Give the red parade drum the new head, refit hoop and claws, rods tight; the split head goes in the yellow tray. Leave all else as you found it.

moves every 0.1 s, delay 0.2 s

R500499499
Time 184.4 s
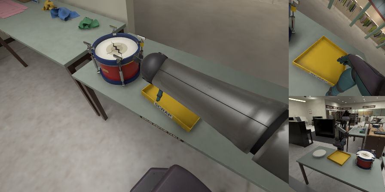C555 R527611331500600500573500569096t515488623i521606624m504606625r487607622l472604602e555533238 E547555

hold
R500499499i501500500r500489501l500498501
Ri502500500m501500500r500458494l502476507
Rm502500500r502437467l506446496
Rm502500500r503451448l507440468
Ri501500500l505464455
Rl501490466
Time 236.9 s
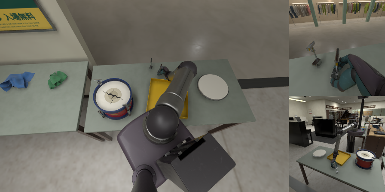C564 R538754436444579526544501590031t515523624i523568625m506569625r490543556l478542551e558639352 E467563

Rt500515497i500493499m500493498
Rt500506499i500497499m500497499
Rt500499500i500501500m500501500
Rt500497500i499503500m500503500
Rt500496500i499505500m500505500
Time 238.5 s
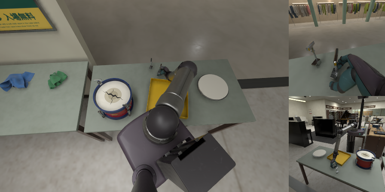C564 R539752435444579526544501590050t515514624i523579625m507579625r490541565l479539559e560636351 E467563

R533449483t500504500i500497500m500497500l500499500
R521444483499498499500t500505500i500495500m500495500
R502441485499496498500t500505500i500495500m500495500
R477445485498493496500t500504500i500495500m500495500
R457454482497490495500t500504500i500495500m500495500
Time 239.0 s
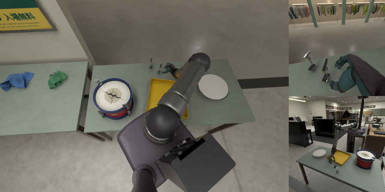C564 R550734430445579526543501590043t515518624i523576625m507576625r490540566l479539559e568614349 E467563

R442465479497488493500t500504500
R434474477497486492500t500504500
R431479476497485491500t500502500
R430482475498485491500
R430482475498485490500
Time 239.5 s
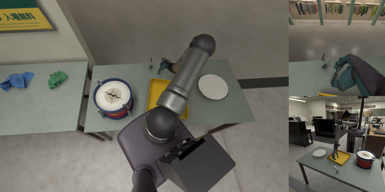C564 R531718422449584515530501595031t515524625i523570625m507570625r490540566l479539559e556594353 E467563

R430482474499485490500
R430482475499485490500
R430483475499486491500
R430483475499486491500
R430483474500485491500
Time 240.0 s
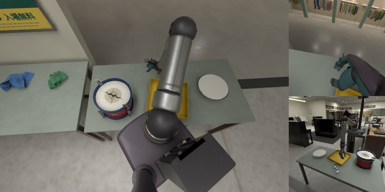C564 R504711412459591504510501599031t515524625i523570625m507570625r490540566l479539559e531581356 E467563

R430483474500485490500
R430483474501485490500
R430482475501486490500
R430483474502486490500
R429483475502485491500
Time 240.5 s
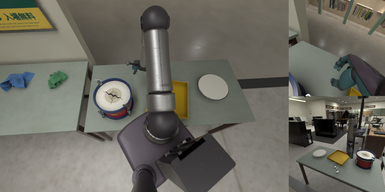C564 R477705403471596496490501599031t515524625i523570625m507570625r490540566l479539559e503572351 E467563

R430484474502485491500
R430483475503485491500
R430484474503485491500
R429484474504485491500
R430484473504486491500
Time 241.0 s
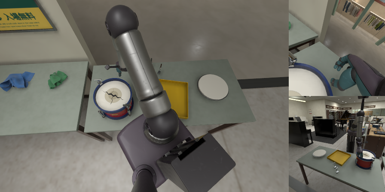C564 R449699393485599495470501595031t515524625i523570625m507570625r490540566l479539559e478566337 E467563

R430487473505486492500
R432490473505486492500
R448494479504489494500
R469496488
hold
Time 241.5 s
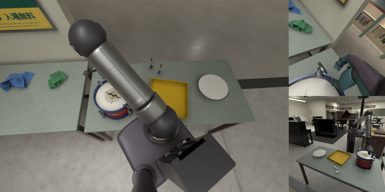C564 R422694383498600499452500588031t515524625i523570625m507570625r490540566l479539559e459567318 E467563

R498499499500499500500
hold
hold
R503509500500499500500
R504518500500498500500
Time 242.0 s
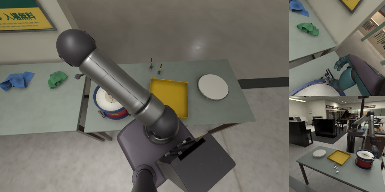C564 R416693381500600500448500586031t515524625i523570625m507570625r490540566l479539559e457568316 E467563

R505523500
R503521500500497500500
R502514500500485500500
R501507500500472500500
R501502501499462501500
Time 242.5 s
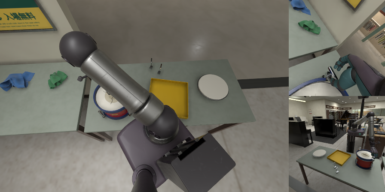C564 R417700381500600500446500584031t515524625i523570625m507570625r490540566l479539559e457573321 E467563

R500499501499459501500
R500497501500460501500
R499496500500461501500
R498496500500463502500i501498500
R498495500500464502500
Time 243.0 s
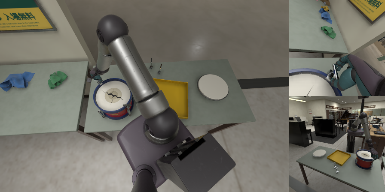C564 R417703380502600499412502548032t516524625i522572626m507570625r490540566l479539559e488578349 E467563

R498495500500464502500t496501499i503496499
R498495500500464502500t495498499i503500499m500503500
R496495502500473502500i503500499
R494496505t497495500i502504500m500505500
R488498509t498495500i502505500m500504500
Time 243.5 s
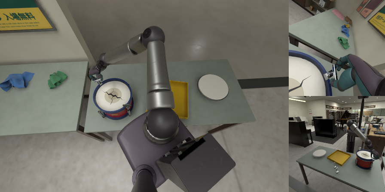C564 R416702381501600500400501502035t515521624i524571625m507571625r490540566l479539559e517606364 E467563

R481499511t498494500i500506500m500505500
R471499507t498494499i499505500m500504500
R463499501t498496500
R466499487500502500500t499500500
R476499475500504500500
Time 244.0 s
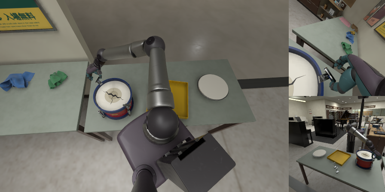C564 R409701385500600500400500493053t514510624i525579625m507578625r490540566l479539559e511612364 E467563

R494499468500506500500t500506500
R511499467500506500500t502508500e503470497
R526499477500506500500t506508500e515472498
R536500490500507500500t508504501e524480500
R536501510500507500500t507499501e526490501
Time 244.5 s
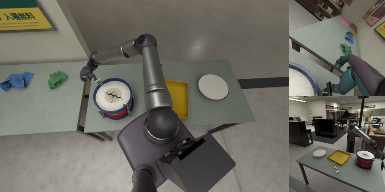C564 R403701376500600500400500498048t509516623i524579625m507579625r490540566l479539559e507604363 E467563

R529501525499507500500t505496501
R512501534499506500500t502494501
R496500536500506500500t498493500
R479499526500506500500
R469499513500506500500t494497500
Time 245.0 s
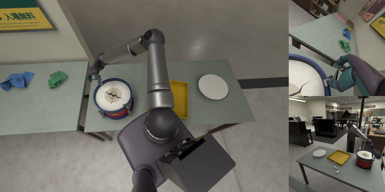C564 R413701382500600500400500507047t521517625i524579625m507579625r490540566l479539559e513604364 E467563

R468499494500506500500t494501500
R474499479501507500500t495504500
R488498469501507501500t497506500
R504498465501506501500t500507500
R522499472500506500500t504507500
